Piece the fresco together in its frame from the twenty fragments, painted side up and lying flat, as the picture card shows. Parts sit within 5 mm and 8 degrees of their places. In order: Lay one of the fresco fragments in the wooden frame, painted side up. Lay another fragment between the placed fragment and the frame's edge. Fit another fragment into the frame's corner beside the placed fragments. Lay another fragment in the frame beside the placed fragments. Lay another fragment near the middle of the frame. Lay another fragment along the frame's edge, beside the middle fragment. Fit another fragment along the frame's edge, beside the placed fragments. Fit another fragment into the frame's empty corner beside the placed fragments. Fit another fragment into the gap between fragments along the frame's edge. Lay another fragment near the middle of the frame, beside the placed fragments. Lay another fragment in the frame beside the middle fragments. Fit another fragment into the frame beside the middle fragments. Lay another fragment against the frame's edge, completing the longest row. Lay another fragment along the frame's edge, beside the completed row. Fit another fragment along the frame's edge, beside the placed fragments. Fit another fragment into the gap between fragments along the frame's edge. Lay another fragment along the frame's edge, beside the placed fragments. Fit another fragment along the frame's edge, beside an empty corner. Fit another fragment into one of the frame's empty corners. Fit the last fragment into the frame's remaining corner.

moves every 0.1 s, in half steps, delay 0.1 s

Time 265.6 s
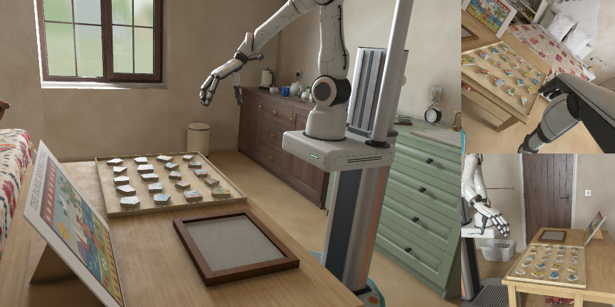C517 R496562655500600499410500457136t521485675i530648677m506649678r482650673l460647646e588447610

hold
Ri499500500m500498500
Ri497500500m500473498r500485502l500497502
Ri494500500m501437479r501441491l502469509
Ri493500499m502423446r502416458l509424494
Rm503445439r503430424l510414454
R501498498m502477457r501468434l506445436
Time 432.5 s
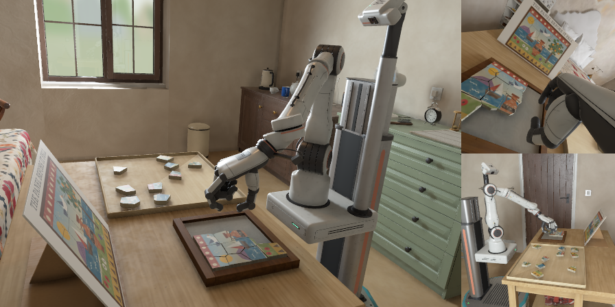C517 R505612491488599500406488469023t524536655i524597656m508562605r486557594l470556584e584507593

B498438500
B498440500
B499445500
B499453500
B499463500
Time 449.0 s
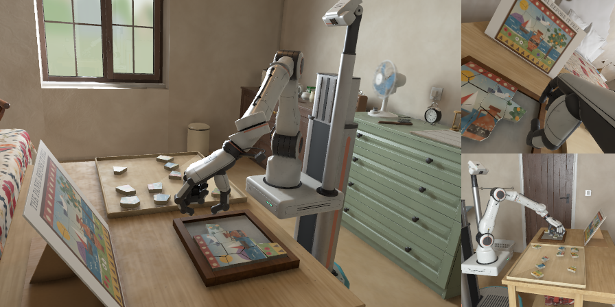C517 R488617488498600499404498471029t523532655i523601656m509562605r486557594l470555585e555513593

R424498583500514500500
R424498583502516501500
R424500583501516503500
R427504580501514503500
R432510575501514503500
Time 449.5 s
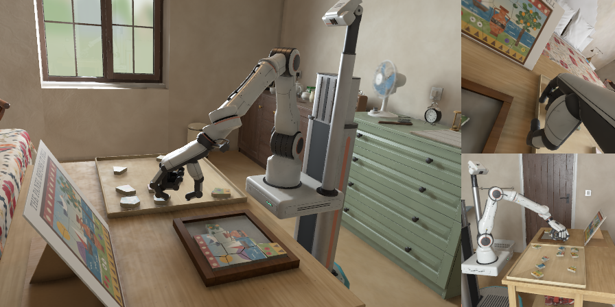C517 R466617510498600498401498485028t523532655i523601656m509562605r486557594l470555585e552511601

R442514566501512503500
R455516551502508501500
R470510535502506501500
R484506518501504503500
R496500507
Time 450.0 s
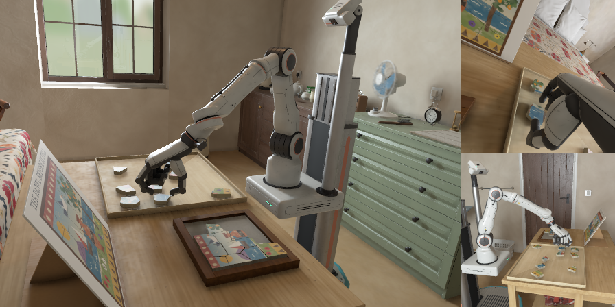C517 R453621524498600499400498493028t523532655i523601656m509562605r486557594l470555585e548511603

hold
hold
hold
hold
hold
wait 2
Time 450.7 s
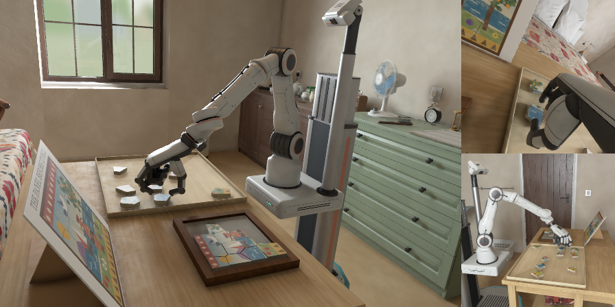C517 R453621524497600500400497493028t523532655i523601656m509562605r486557594l470555585e548511603

R501502503
R501506504
R501510504
R501512503
R501512503
R501508503
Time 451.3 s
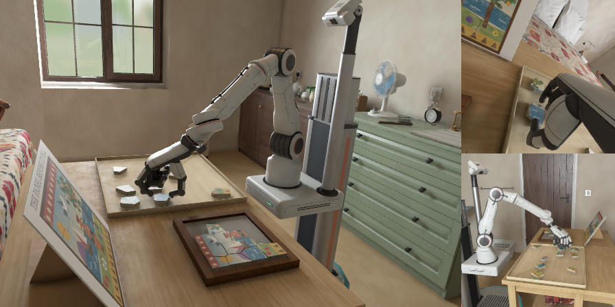C517 R453623525497600500400497493028t523532655i523601656m509562605r486557594l470555585e548512602

hold
R499500502
hold
hold
Rt501506500i501497500
R501500503t501508500i501495500
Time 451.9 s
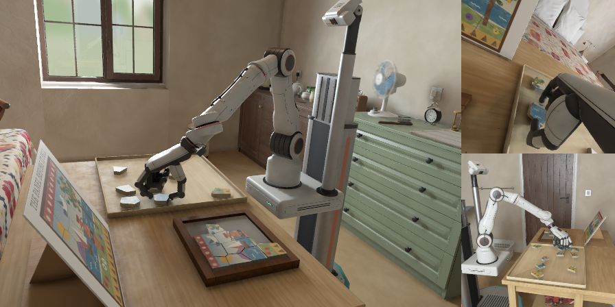C517 R453625525497600500400497493027t523533655i523600656m509562605r486557594l470555585e547512602

hold
Rt500500499i500499500
R501498503t500504498i500495498m500500499r500500498l500500498
R501494503t500508497i501491497m500500495r500500496l501500496
R501484503t501511497i502489496r500500496
R500476500m500500495r500500496l501501496
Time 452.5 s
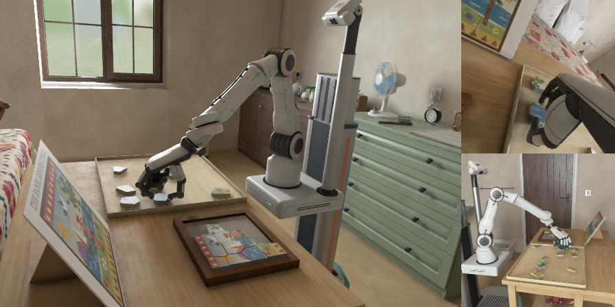C517 R453625525497600500400497493024t524535655i523599657m509562603r486557592l470556583e547512602

R499472502m500500496r500500496l501501496
R501472503m500500496r500501496
R501476503m500500496r500501496l500501497
R502484501m500500496r500501496l500501497
R499492502m500500496r500501496l500501497
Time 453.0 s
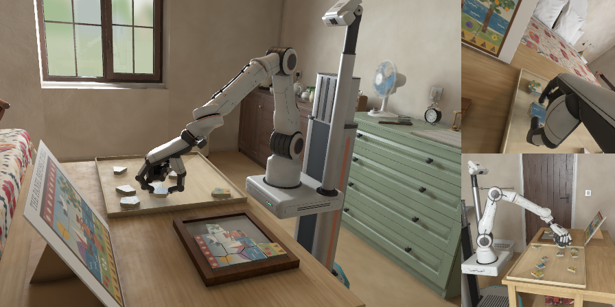C517 R453619525497600500400497493024t524535655i524599657m509562596r486557586l470557577e549511604

Rm500500496r500501496l500501497
hold
Ri501489496m500501497r499502498l500501498
R502496501
R509492497
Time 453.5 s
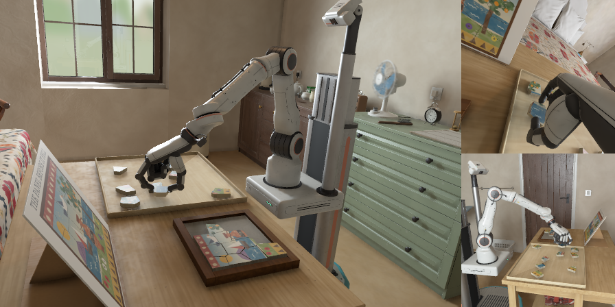C517 R453618525497600500400497493024t524535655i524599657m509562590r486559580l469559573e549511604

R521486488m500501500r500502499
R544482468500496500500
R567480447500492500500
R585486434500490500500
R593492431501488498500
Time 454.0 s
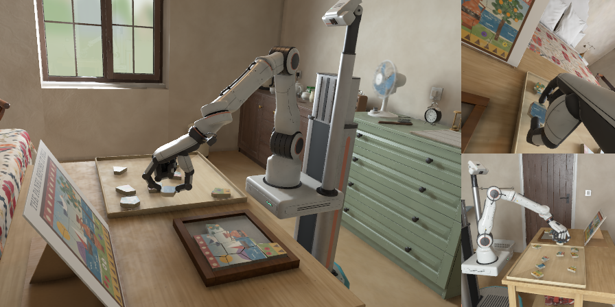C517 R464614516497600499401497489025t524535655i523599657m509564589r486561579l469559572e554510604

R595498429501488498500
R594500427499490497500
R594500427499490497500
R592500428499488497500
R589504431499488497500
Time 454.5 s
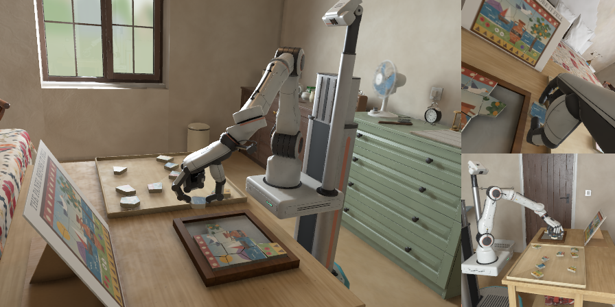C517 R488614498497600500402497480025t524535655i523599657m509564589r486561579l469559572e557511599

R583510436499490497500
R567510447499492497500
R549510465499494497500
R527506481499496497500
R513502492
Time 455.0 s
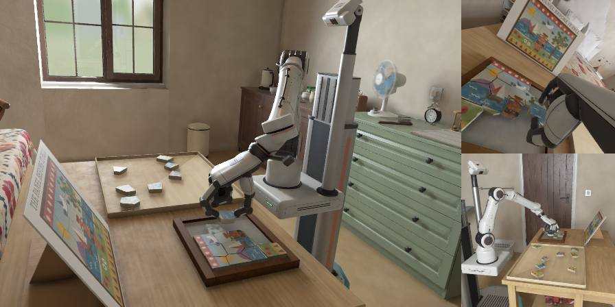C517 R509617482497600500404497472025t524535655i523599657m509564589r486561579l469559572e560514591

R503498499
hold
R499498502
hold
hold
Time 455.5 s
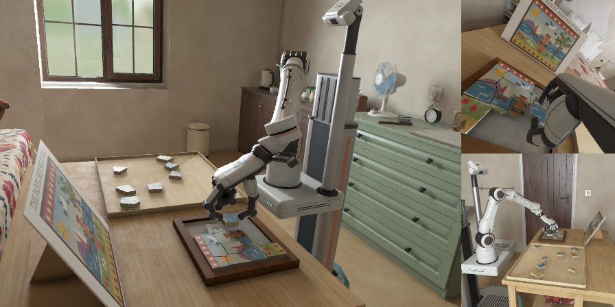C517 R510617481498600499404498472025t524535655i523599657m509564589r486561579l469559572e560514591

hold
Rt500512496
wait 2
R501498503500498500500
R502502501
R502506501500498500500
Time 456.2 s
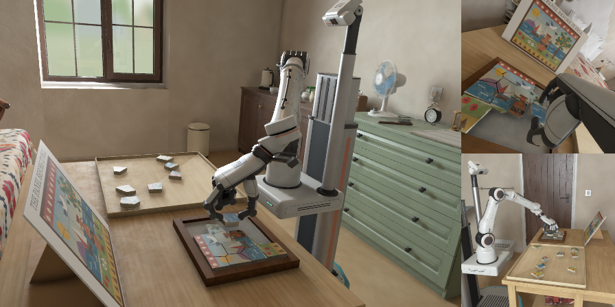C517 R510617481498600499404498471025t524535655i523599657m509564589r486561579l469559572e560514591

R501508503
R501510503
R499512502
R500512500499500502500
R503510499
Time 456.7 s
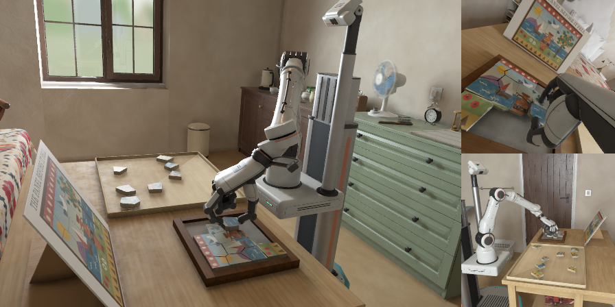C517 R510621481498600499405498470025t524535655i523599657m509564589r486561579l469559572e560514590

R503506499498500506500
R502502501498500508500
R502500501497500510500
R502500501498500508500
R501500503498500506500
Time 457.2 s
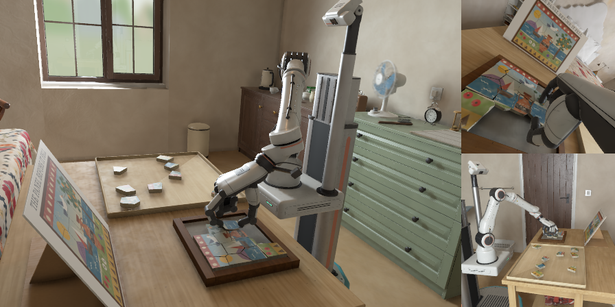C517 R510622480492600498405491470025t524535655i523599657m509564589r486561579l469559572e561514589

hold
hold
R499498502
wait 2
Rt500506498i501494498
Rt500501500i500499500
R499496502t500499500i500501500
R499494502t500498500i500502500
R499488502
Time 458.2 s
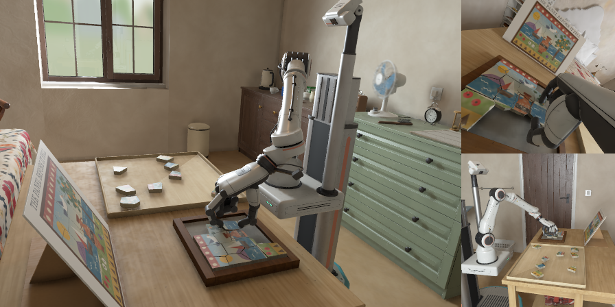C517 R510622480490599497405489470025t524535655i523599657m509564589r486561579l469559572e561514589

R501484504t500498500m500499506r500498505l501498505
R496478511m500499508l500498505
R491476522498502499500m500500508r500497510l501498508
R476482551499508497500m500500508l501499506
R460492580501512498500m500499507r500500505l500500504
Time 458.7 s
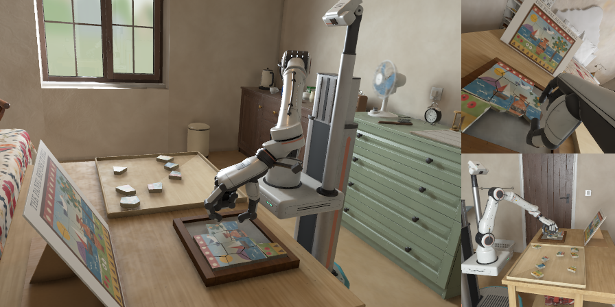C517 R509617483490599496405489472028t524533655i523601657m509563598r486558588l469556579e561512594

R451498602501516498500m500499506r500500503l500500502
R448498607499516497500r500500503l500500502
R446500611501518498500
R446500613503518499500r500499502l501500502
R446500611503518499500l501499501
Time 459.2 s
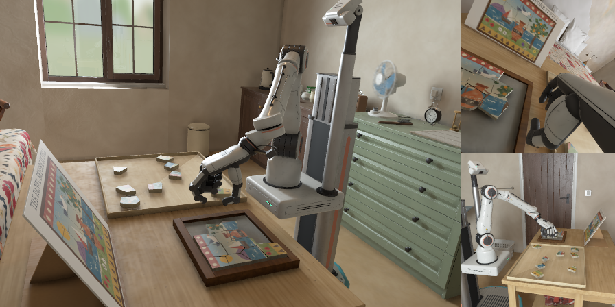C517 R496617508492600497402492485027t524533655i523601657m509562605r486558593l469556583e562508609

R446498613501518498500m500500501l501499501
R446498613501518498500
R446498613503518499500
R445500611504518499500
R444500612502518501500
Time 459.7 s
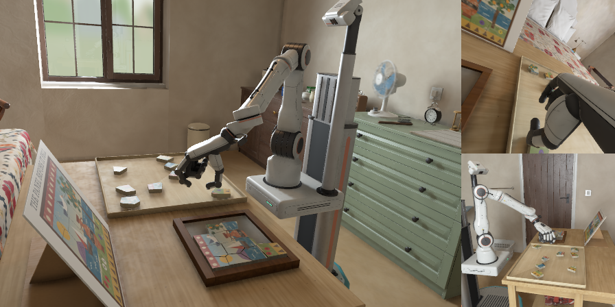C517 R479617541495600497400495502027t524533655i523601657m509562606r486557594l470555584e568507625

R446500613502518501500
R446498611502518501500
R445498611504518499500
R444498612504518499500
R446500611504518501500
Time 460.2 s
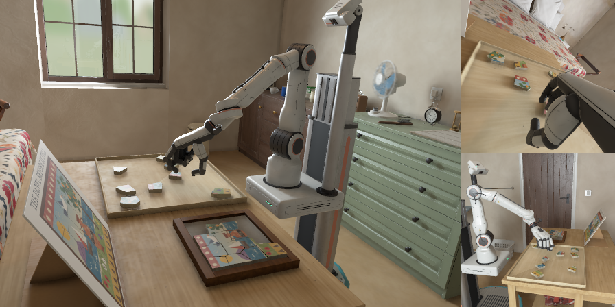C517 R464617571497600498402497518027t524533655i523601657m509562606r486557594l470555584e573507628

R446502611504518501500
R448506605502516501500
R453512598502516501500
R460514580504514501500
R472512556504510501500
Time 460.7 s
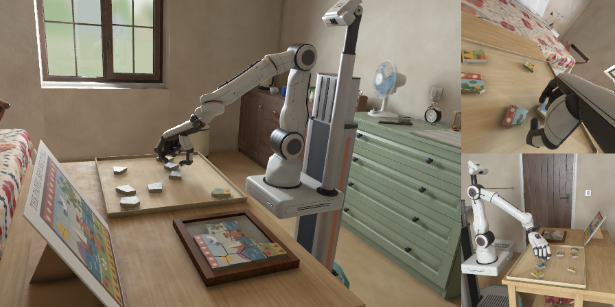C517 R451619597498600498405499531027t524533655i523601657m509562606r486557594l470555584e571507626

R484508533
R491504516
R496500505503502503500
hold
hold
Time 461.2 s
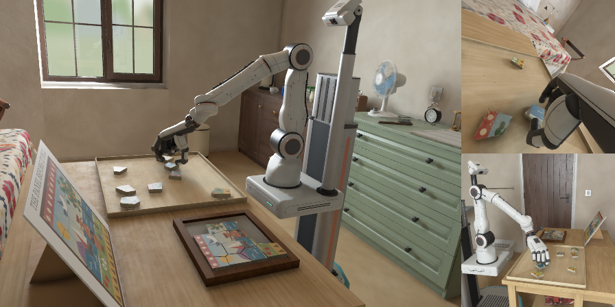C517 R446621605497600500407497535027t524533655i523601657m509562606r486557594l470555584e568507625

hold
hold
hold
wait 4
R503500499
hold
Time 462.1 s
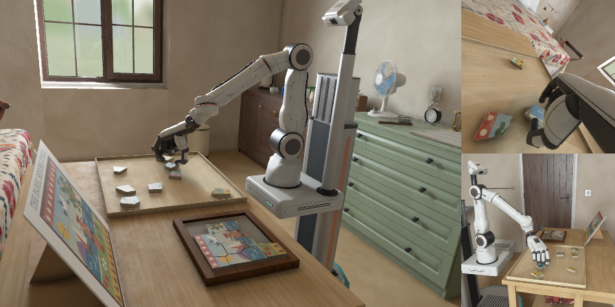C517 R446621605497600501407497536027t524533655i523601657m509562606r486557594l470555584e568507625

R500500500
hold
hold
R501502503
R501506504501500498500
R501510503
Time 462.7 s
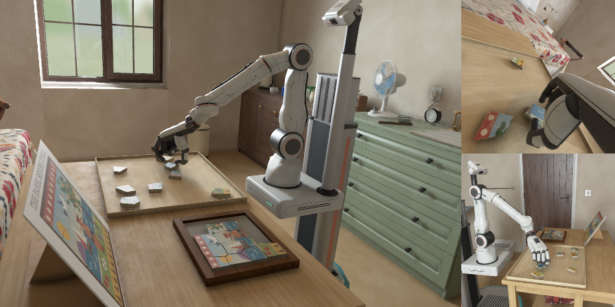C517 R447621605497600501407497536027t524533655i523601657m509562606r486557594l470555584e568507625

R501512503
R502512501
R500508500
R500504500
hold
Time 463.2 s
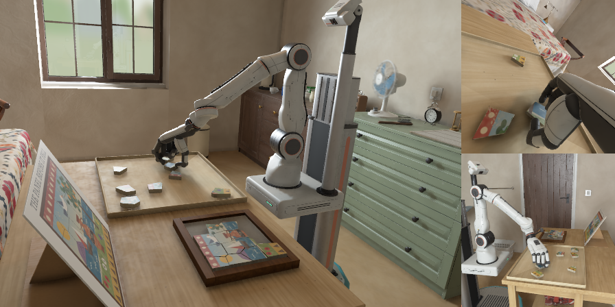C517 R447625606498600501407498536027t524533655i523601657m509562606r486557594l470555584e566507624

hold
hold
Rt500507500i500496500
R500500500
Ri500495500
Rt500498500i500498500
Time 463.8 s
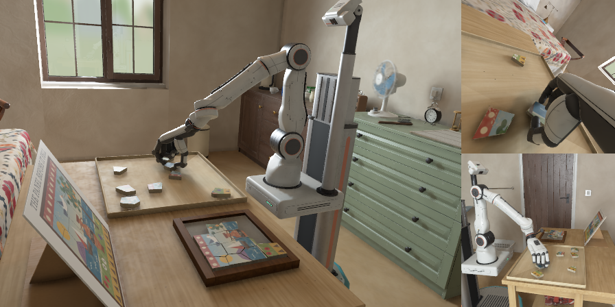C517 R447625606498600501407498536021t524538655i524598657m509562606r486557594l470555584e566507624

Rt500501498i501496498m500500498r500501499l500500499
Rt500506497i501492497m500499495r500500496l500500497
R500498500t501505498i501495498l501500496
R500492500t501507498i501493498m500500495r500500496l501501496
R502484501t501508498m500500495r500500496l501501496
R501478503i501492498r500500496
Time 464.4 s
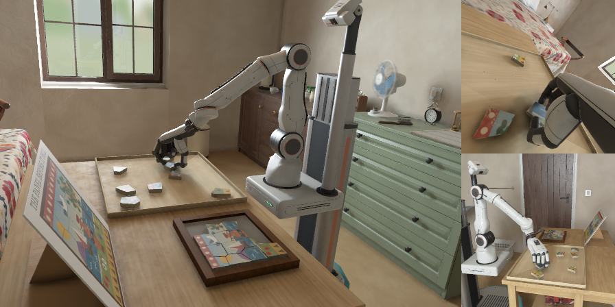C517 R447624606498600501407498536021t524536655i524596656m509561600r486557590l470556581e566507624

R501476503t500510497i501491497m500500496r499501496l500501497
R500476500m500500496r499501496l500501497
R500478500t501511496i502490496m500500496l500501497
R500484500i502489496m500501497r500501497l500501497
hold
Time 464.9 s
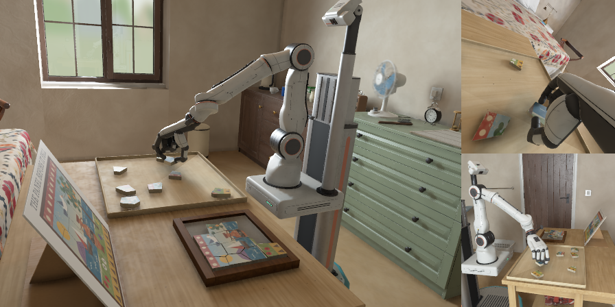C517 R447619606498600501407498536021t524537655i524596657m509562593r486557584l470558575e569507625

R500496500t501512496m500501497r500502498l500501498
hold
Rm500501498r499502498l500501499
hold
R506494494500498500500
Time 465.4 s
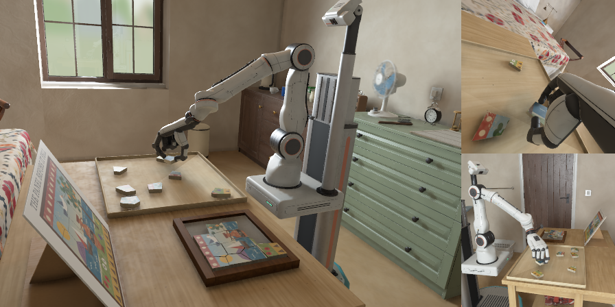C517 R447617606498600501407498536022t524537655i524596657m509563589r486560580l469559573e570507625

R512490481500496500500
R528484452500492500500
R543482423498486499500
R553486403498482499500
R557496396499480497500
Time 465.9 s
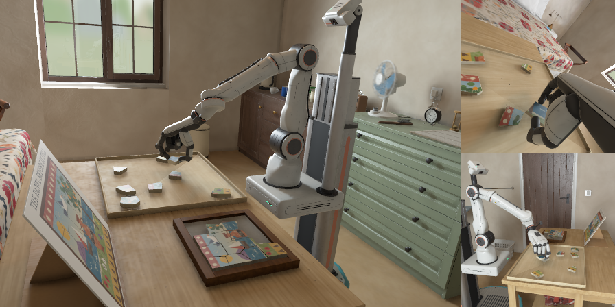C517 R455614590497600501404497526022t524537655i524596657m509564589r485560580l469559572e575507628

R559500391499478497500
R557500392499478497500
R557500392499478497500
R559500393497480497500
R559500393497480497500
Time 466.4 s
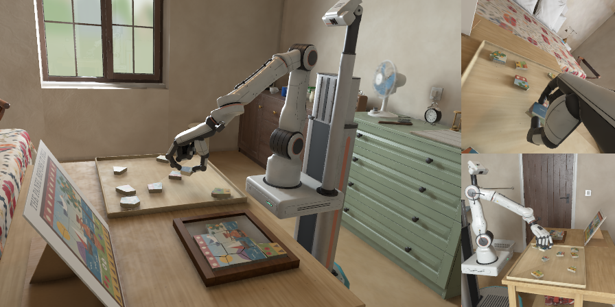C517 R470614563497600501400496509022t524537655i524596657m509564589r485560580l469559572e574507631

R559500391497478497500
R560500389497478497500
R560498389497478497500
R559500393497478497500
R557500392497478497500
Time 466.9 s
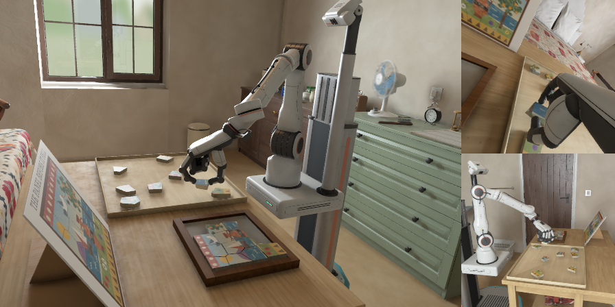C517 R488614531497600500401497488022t524537655i524596657m509564589r485560580l469559572e567507623

R557500390497478497500
R559500393497478497500
R557504398497480497500
R551510405497482497500
R538510424496484499500
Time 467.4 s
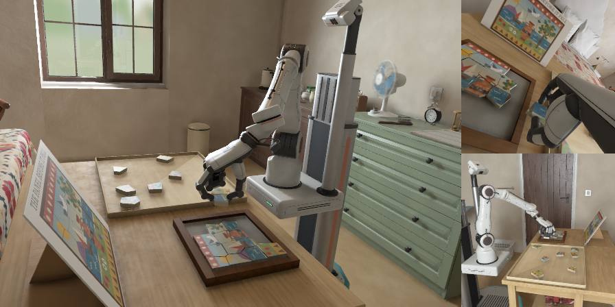C517 R504615502498600500405498470022t524537655i524596657m509564589r485560580l469559572e562508608

R530508444496488499500
R518504470
R507502485498496499500
R501498496498498499500
hold
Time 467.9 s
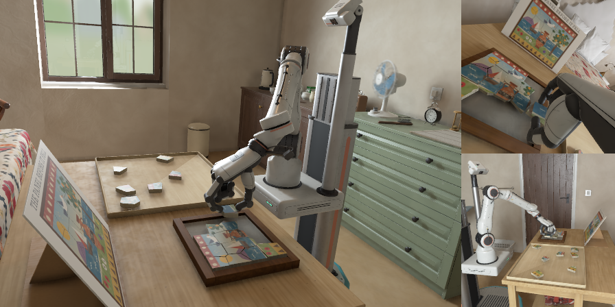C517 R509617493498600499407498464022t524537655i524596657m509564589r485560580l469559572e562509603

R499500502498500499500
hold
hold
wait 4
R499496504
hold
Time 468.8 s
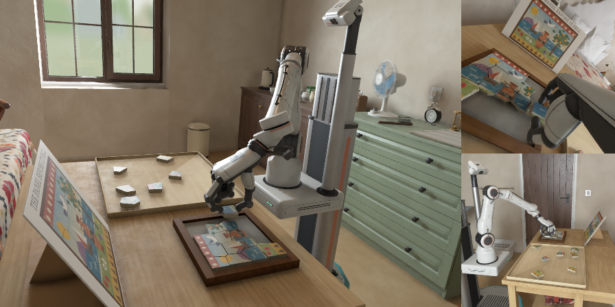C517 R509617493498600499407498464022t524537655i524596657m509564589r485560580l469559572e562509603

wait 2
R501500503
R503502503
R503506503
R501508503
R499510502
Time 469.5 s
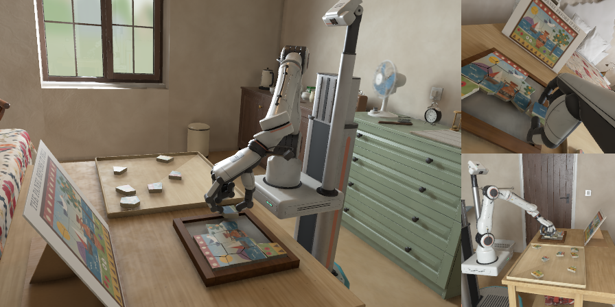C517 R509618494498600499407498464022t524537655i524596657m509564589r485560580l469559572e562509603

R499510502
R500508500
R501506498
R501506498
R500508500
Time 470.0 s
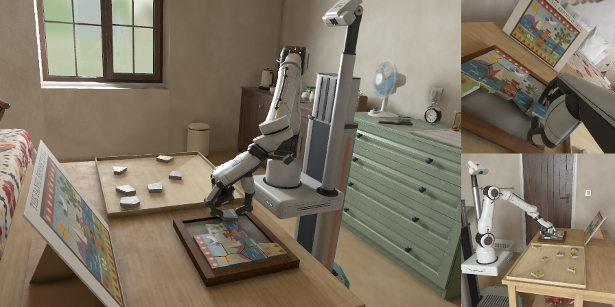C517 R509621493498600499407498464022t524537655i524596657m509564589r485560580l469559572e561510602

R497508501
R497506503
R497504503
hold
hold
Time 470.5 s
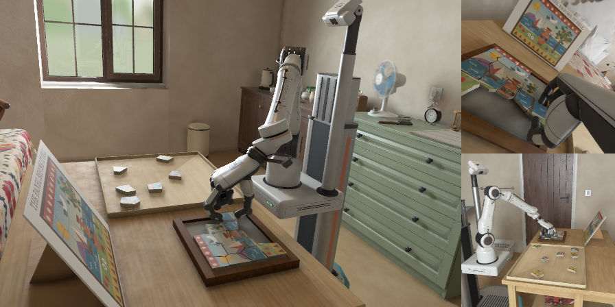C517 R508623493498600499407498464022t524537655i524596657m509564589r485560580l469559572e561510600

hold
Rt500506499i501494498
Rt499500500i500499500
Rt500499500i500501500
Rt500498500i500502500
Rt500497500i500503500
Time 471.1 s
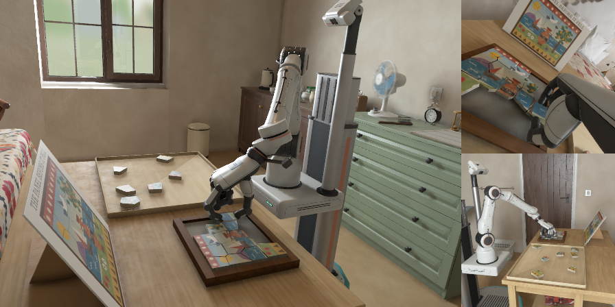C517 R508623493498600499407498464022t524536655i524596657m509564589r485560580l469559572e561510600

Rt499496500i499505500m500499503r500499502l500499502
Rm500499508l501497504
Rm500497510r500498508l501497508
Ri500500499m500499510r500499506l501499505
Rm500500508l501500503
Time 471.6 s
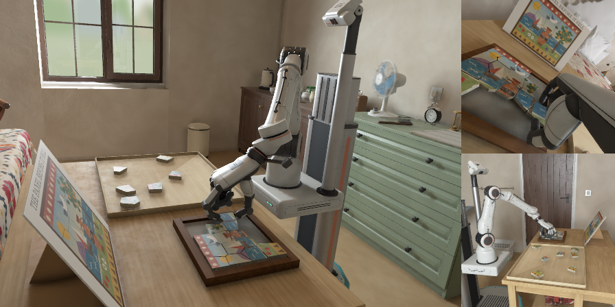C517 R508623493498600499407498464028t523532655i523602657m509561598r486558586l469556578e561510600

R499494502r500500503l501500502
R499486502t500500499r500500503l500500502
R500476506500498500500m500500501r500500503l500500502
R500470513500494500500r500500503l500500502
R497474530500482500500l501500502
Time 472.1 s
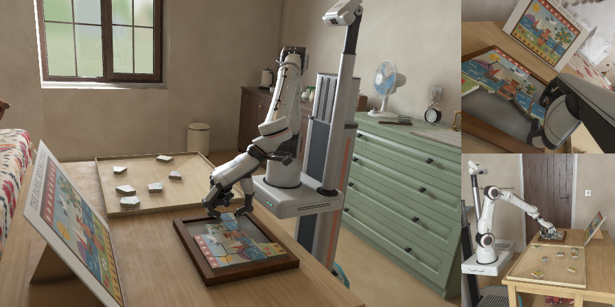C517 R508620494498600499407498463028t523532654i523601656m509562605r486558590l469556582e561510602

R493486555500464500500r500499502
R494496567500456500500r500499502l501499501
R495498563500460500500l501499501
R495500555501466498500
R495500551501468498500
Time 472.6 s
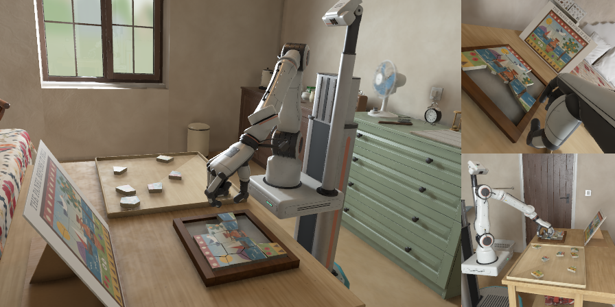C517 R507617507498600498422497437028t523532654i523601656m509562605r486557594l470555584e565507619

R496500547500472500500
R496498539500476500500
R495498536501478498500
R496500534501478498500
R498500535500478500500
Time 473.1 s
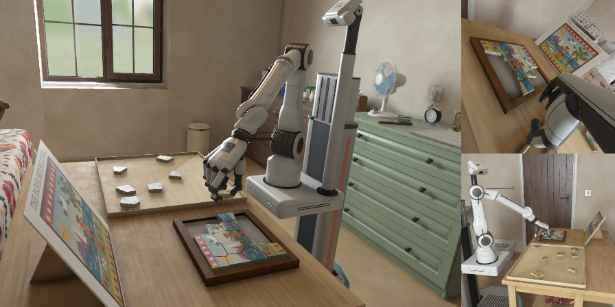C517 R506617518499600498441498419028t523532654i523601656m509562605r486557594l470555584e570507629

R498500535500478500500
R497500537501478498500
R495500536501476498500
R495500536500474500500
R497500537500476500500
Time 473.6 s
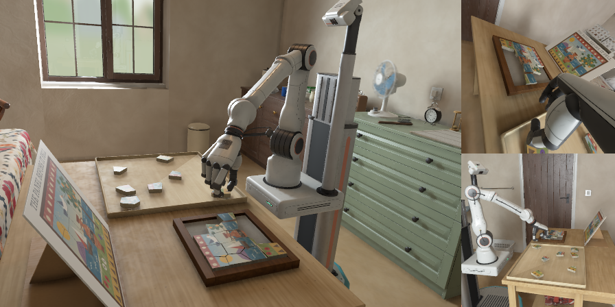C517 R504617528499600497462497407028t523532654i523601656m509562605r486557594l470555584e575507632

R497504543501472498500
R494508553501466498500
R493512556501462498500
R494514553502464501500
R495514542503472499500
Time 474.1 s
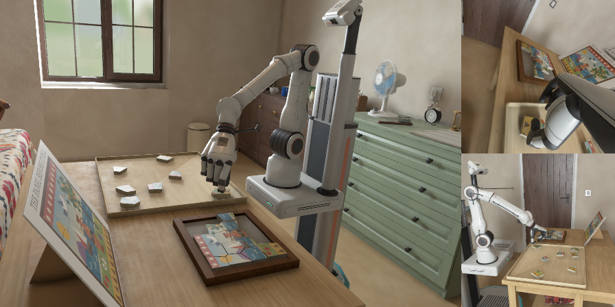C517 R503619541499600496492496400028t523532654i523601656m509562605r486557594l470555584e576507630

R497510529503482499500
R499506516503490499500
hold
hold
R499500502
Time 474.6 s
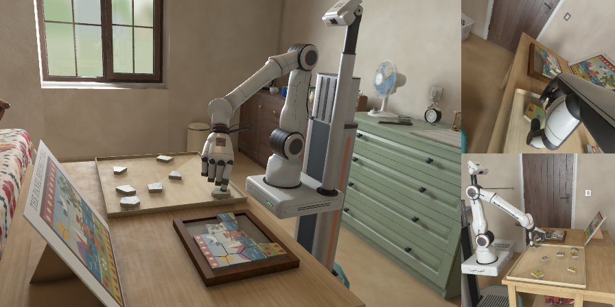C517 R502621546500600496504496400028t523532654i523601656m509562605r486557594l470555584e574507628

hold
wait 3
R499502502
R499506502
R497510501
R498512499
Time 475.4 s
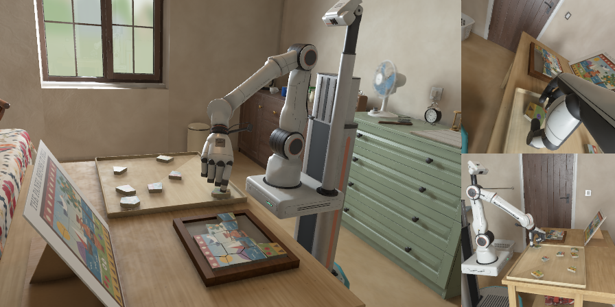C517 R502621546500600497504497400028t523532654i523601656m509562605r486557594l470555584e573507628

R500512500
R501510503
hold
hold
R500500500
